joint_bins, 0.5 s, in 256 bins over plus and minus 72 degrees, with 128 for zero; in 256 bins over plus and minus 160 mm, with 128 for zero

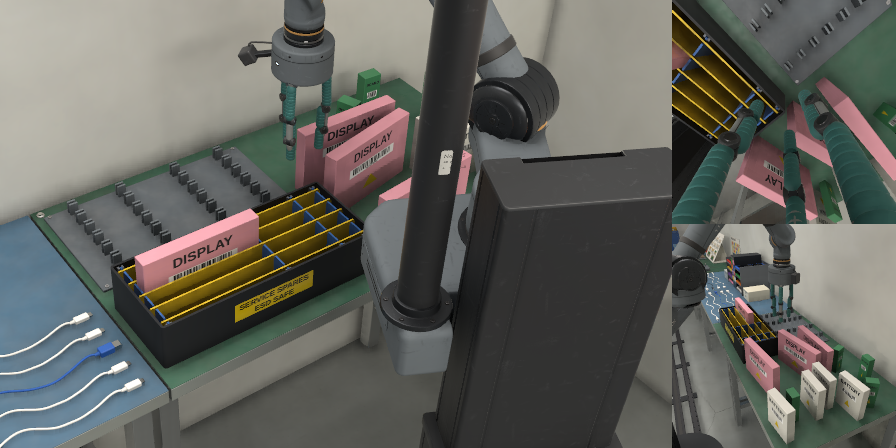R joints 11 -54 34 106 -12 47 94, 477 223 165, -1 0 -100, 89 45 0, 52. Torso joints 826. Base. Camera -936 491 1187, 75 -18 -64, -19 -98 6

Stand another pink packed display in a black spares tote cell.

136 149 138 109 125 139 96 103 128 128 128 128
